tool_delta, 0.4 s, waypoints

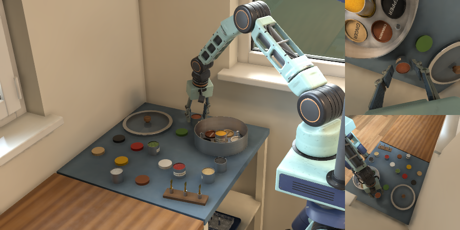R 59 942 1744, -8 96 26, -96 0 -30, 62. Base. Camera 990, -2 47 88, 100 5 0

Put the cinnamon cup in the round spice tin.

R500500500500500500478 B500500500
